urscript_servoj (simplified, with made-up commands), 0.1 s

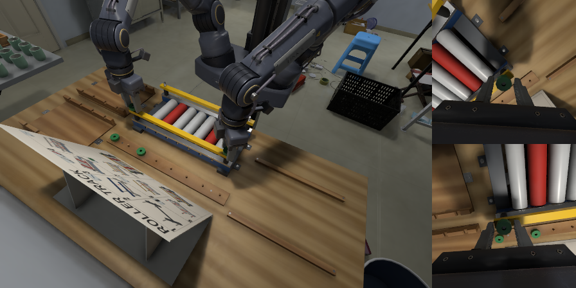R joints 2 43 8 82 -29 61 -157, 549 -198 913, 0 0 -100, 5 100 0, 38. L joints -2 44 9 83 -30 61 159, 540 161 913, -1 0 -100, 72 69 0, 38. Torso joints 506. Camera 878 279 1372, -57 -27 -77, -50 86 7
right: servoj([0.0266, 0.7425, 0.1398, 1.4255, -0.5103, 1.0616, -2.7419])
right: rq_move(167)
left: servoj([-0.0326, 0.7608, 0.1616, 1.4479, -0.5299, 1.0652, 2.7814])
left: rq_move(167)
set_torso([0.506])

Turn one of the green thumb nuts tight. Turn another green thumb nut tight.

right: servoj([0.0031, 0.7405, 0.1036, 1.4251, -0.4841, 1.0555, -2.5880])
right: rq_move(202)
left: servoj([-0.0141, 0.7633, 0.1923, 1.4491, -0.5534, 1.0731, 2.6328])
left: rq_move(204)
